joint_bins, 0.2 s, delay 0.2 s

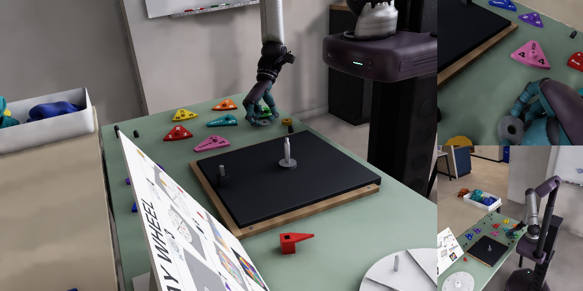R joints 54 54 6 128 99 37 -153, 339 -92 2, -6 35 -94, 98 18 0, 19, tips 17 23 107, 18 69 108, 6 45 63, -10 42 57, -22 42 51. Torso joints 719. Base. Camera 758 813 448, -25 -86 -45, -93 34 -12

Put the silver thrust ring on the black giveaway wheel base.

126 110 130 135 119 127 145 10 128 128 128 128 128 128 128 128 129 128 128 128 128 128 128 128 128 128 128
